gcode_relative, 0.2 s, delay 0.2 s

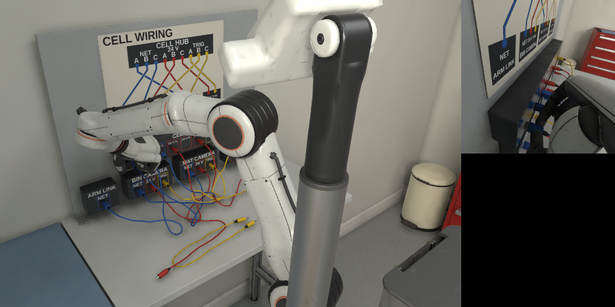R 714 44 156, 44 -3 -90, 3 -100 4, 0, tips 25 51 155, 26 81 157, 9 64 89, -15 61 80, -31 59 72. Base. Camera -288 468 772, 69 -55 -47, -62 -79 1

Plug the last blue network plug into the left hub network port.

G91 G1 X3.5 Y0.1 Z0.4 A0.0 B0.0 C0.0 S0.0
